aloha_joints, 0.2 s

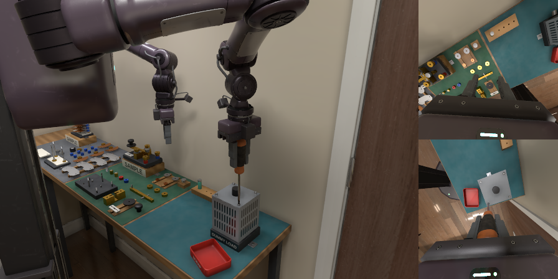R joints 101 15 -116 100 -66 6 69, 437 -31 295, 0 0 -100, 97 25 0, 29. L joints 96 84 -122 125 -68 -14 -57, 313 341 248, 0 0 -100, -9 -100 0, 44. Torso joints 945. Base. Camera 116 -721 647, 30 88 -36, 94 -33 -1
[1.682, 1.473, -2.136, 2.187, -1.184, -0.248, -0.998, 0.40, 1.766, 0.264, -2.022, 1.740, -1.147, 0.113, 1.204, 0.26, 0.945, 0.000, 0.000, 0.000]

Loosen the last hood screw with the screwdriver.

[1.684, 1.473, -2.135, 2.187, -1.186, -0.246, -0.997, 0.40, 1.814, 0.243, -2.084, 1.752, -1.084, 0.147, 0.769, 0.00, 0.944, 0.000, 0.000, 0.000]
